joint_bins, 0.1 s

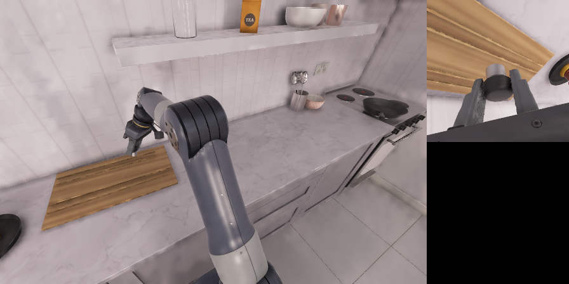R joints -5 39 60 29 74 -49, 616 156 243, 10 47 -88, -76 61 24, 32. Torso joints 579. Base. Camera 18 114 701, 69 -36 -63, -46 -89 0

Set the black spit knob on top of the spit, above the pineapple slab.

127 129 121 126 130 109 51 128 128 128 128
